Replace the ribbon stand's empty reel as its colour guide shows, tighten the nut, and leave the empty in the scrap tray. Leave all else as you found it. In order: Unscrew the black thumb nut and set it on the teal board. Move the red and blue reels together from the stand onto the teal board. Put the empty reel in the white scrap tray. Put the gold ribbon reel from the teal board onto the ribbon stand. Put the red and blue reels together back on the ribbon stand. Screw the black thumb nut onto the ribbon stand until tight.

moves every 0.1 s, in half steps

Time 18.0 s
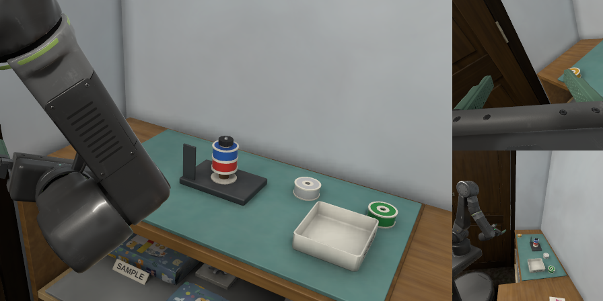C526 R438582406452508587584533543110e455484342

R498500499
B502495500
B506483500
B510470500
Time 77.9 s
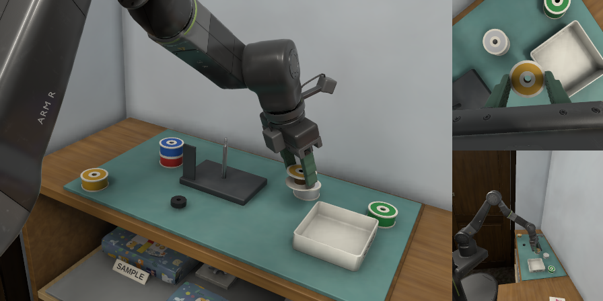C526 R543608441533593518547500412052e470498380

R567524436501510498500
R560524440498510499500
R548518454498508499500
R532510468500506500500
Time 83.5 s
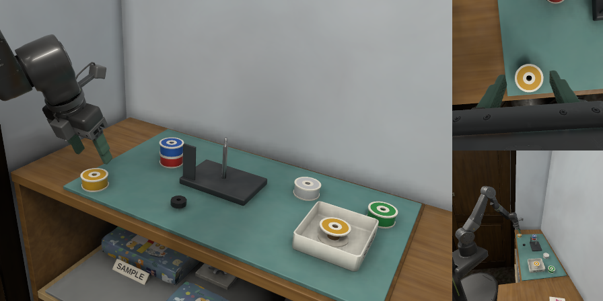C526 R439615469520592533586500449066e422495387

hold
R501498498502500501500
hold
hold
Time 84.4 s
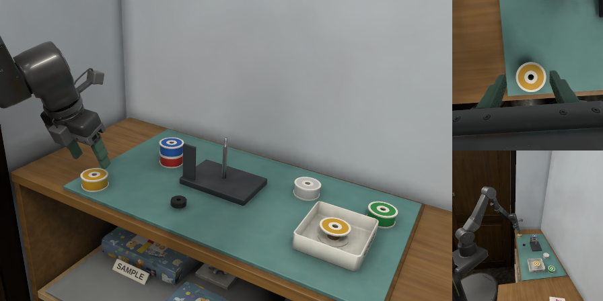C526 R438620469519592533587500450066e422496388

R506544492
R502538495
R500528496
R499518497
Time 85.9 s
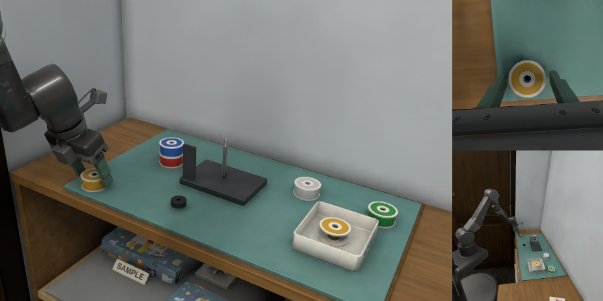C526 R439628468519592533587500450066e422500394

hold
hold
hold
hold
hold
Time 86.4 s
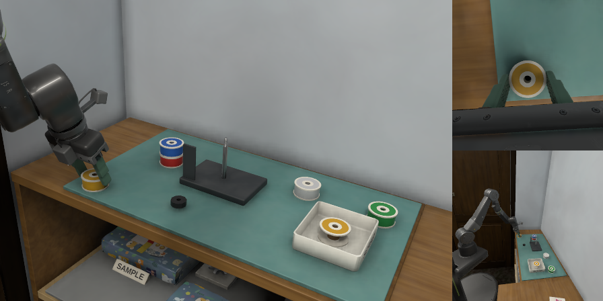C526 R439628468519592533587500450055e422500394

R499482497500500500493
R499452497500502500504
R510424498500504500500
R529410500500508500500
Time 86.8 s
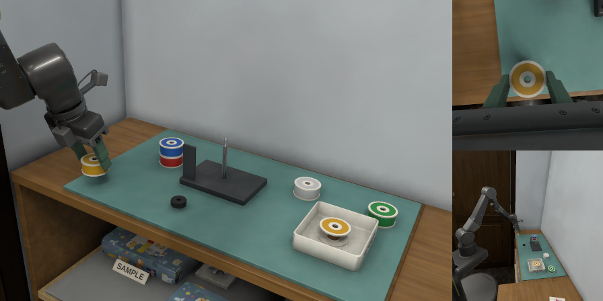C526 R440616468520592533586500448055e423496388

R556416503500512500500
R581438506500514500500
R600460508500514500500
R608472510501514498500
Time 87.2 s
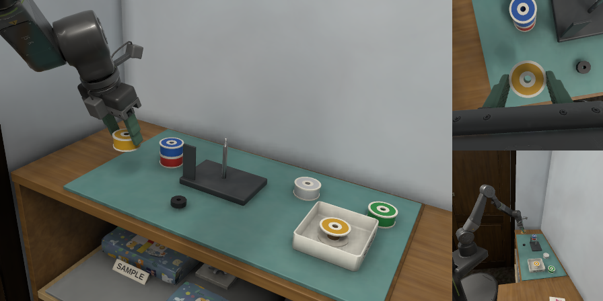C526 R456605470522593531581501441055e430491382

R609476508501516498500
R609478508500516500500
R609478508500516500500
R609478508501516498500
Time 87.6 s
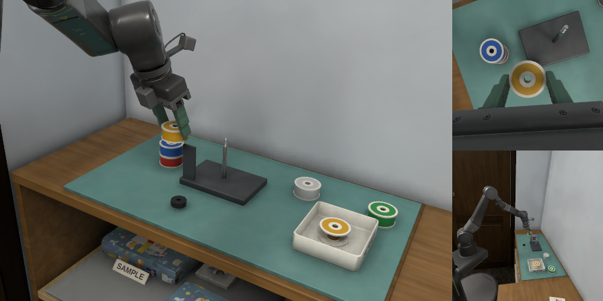C526 R480600472525593528573501432055e440493384

R607478507501514498500
R605476506501514498500
R588486505499512497500
R556504503500508500500
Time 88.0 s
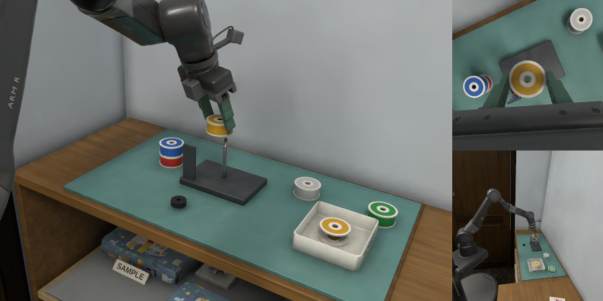C526 R503596474529593525565500424055e449497388

R528512502500504500500
R509504500501502498500
hold
R497498497
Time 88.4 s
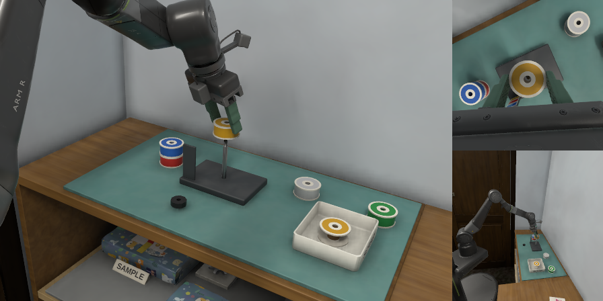C526 R506598475529592524564500423055e451498389

hold
hold
R500506500
R500516500
R499530497
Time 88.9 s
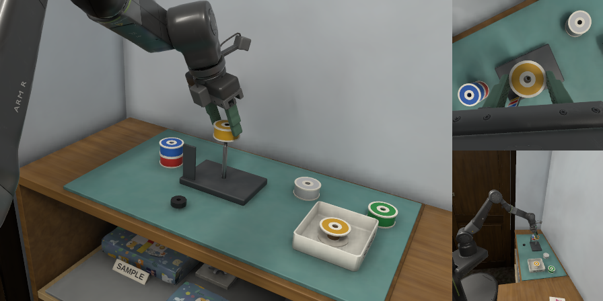C526 R507600475529592524564500423055e452499390

R499542497
R498554499
R499566497
R499570497
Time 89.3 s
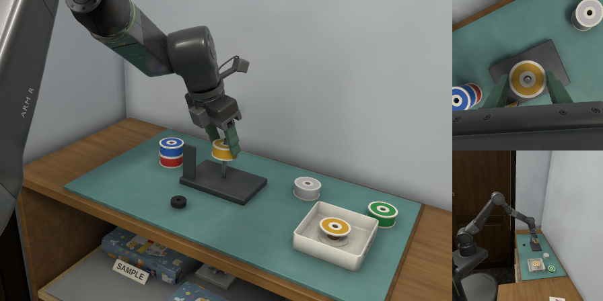C526 R506612475529592524564500423055e453504395

R499564497
R498548499
R499528497
R499512497
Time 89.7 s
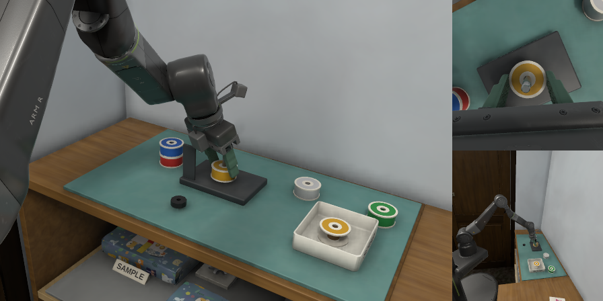C526 R506623475529592524564500423055e455509400

hold
hold
R499500497500500500512
hold
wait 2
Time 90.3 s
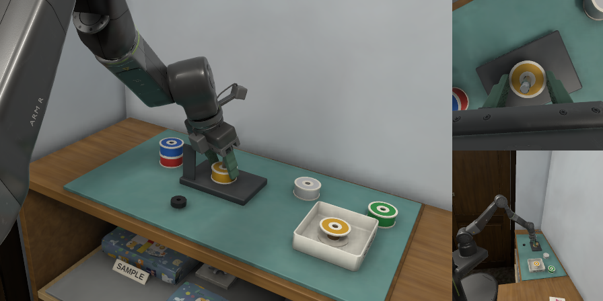C526 R506624475529592525564500423061e455509400

hold
hold
R498492499
R498470499
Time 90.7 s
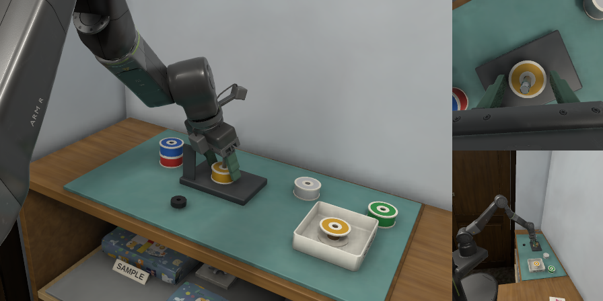C526 R506624475529592524564500423067e455509400

R499446497500498500500
R500422496
R497408501501498498500
R483414512501496498500
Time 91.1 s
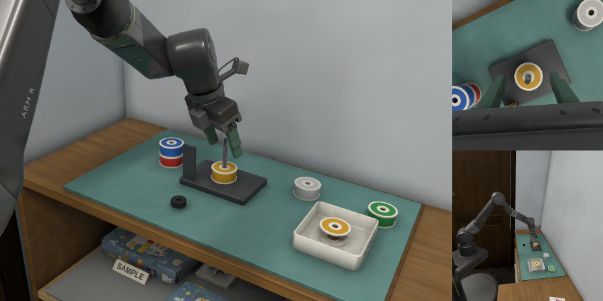C526 R506608475530592525565500424067e453502393

R467434524501494498500
R449472540503492499500
R432508553503492499500
R425526558501492498500
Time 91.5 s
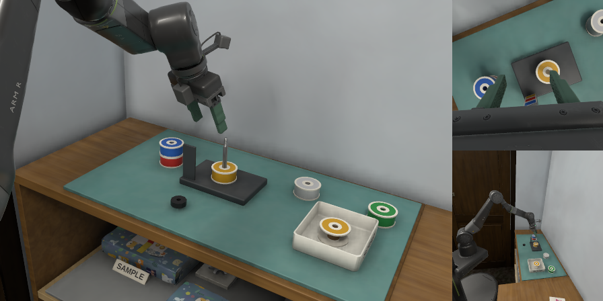C526 R498601482529592528569500427067e447501394

R425526558501492498500
R427524555503492499500
R433526551503492499500
R455530532
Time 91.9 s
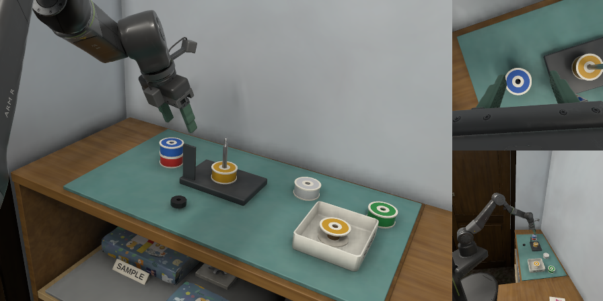C526 R480608496528591530573500432067e440508402

R478530514
R494516504502498501500
hold
hold
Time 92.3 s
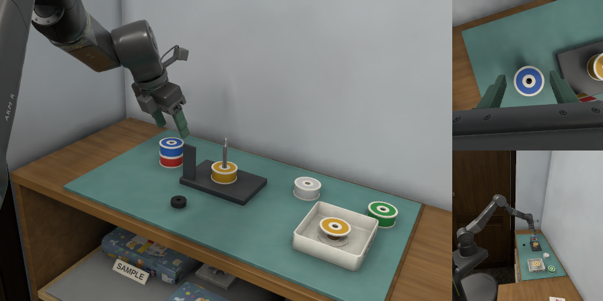C526 R477612498528591531574500433067e439511405

hold
R499524497
R499550497
R499564497
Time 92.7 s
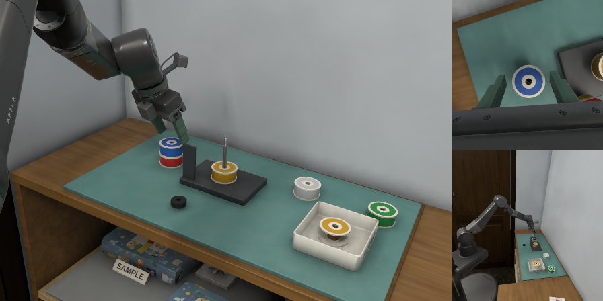C526 R477618498528591531574500433067e439513407

R500562496
R499550497
R499532497
R499512497
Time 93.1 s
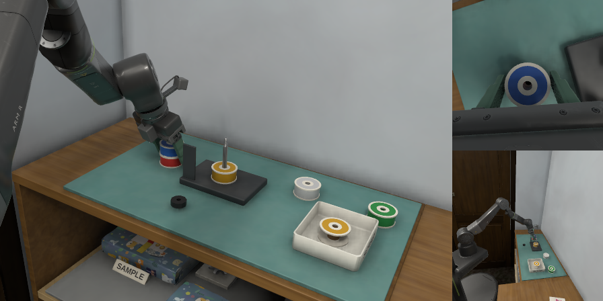C526 R477629498528591531574500433067e440519411

hold
R499498497
hold
R499498497500500500483
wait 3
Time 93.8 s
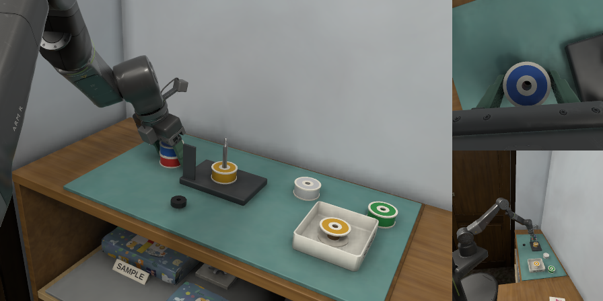C526 R477630498528591531574500433067e440519411

hold
hold
R501494498
R503470497
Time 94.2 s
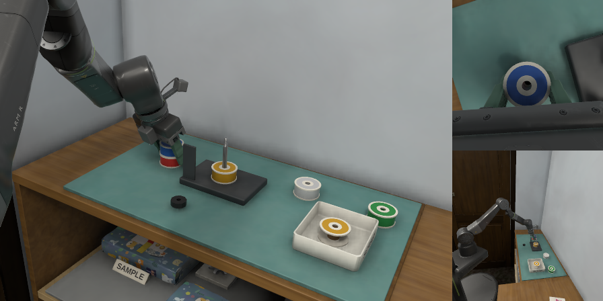C526 R477630498528591531574500433052e440519411

R508444493501502498500
R527428475501504498500
R549426461500508500500
R562428451500508500500
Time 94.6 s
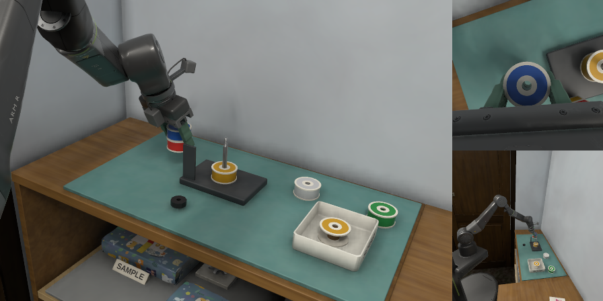C526 R483616494529591530572500430052e442510404

R565434448500508500500
R566436447500510500500
R565436448500510500500
R566440447500508500500
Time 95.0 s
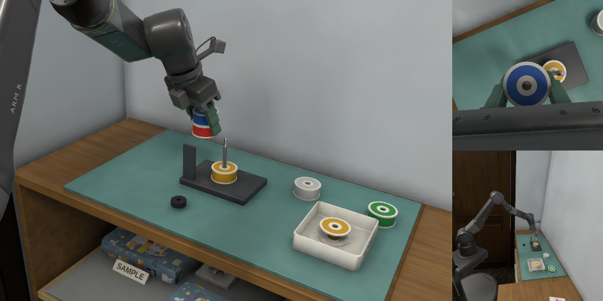C526 R498602483531591528567500426052e448501394

R563452449500508500500
R542488466
R517520486
R504522495498502499500
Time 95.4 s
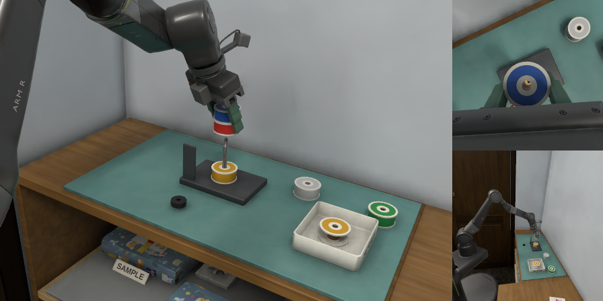C526 R508599476532591527565500424052e452499389

hold
hold
hold
hold
R497506497
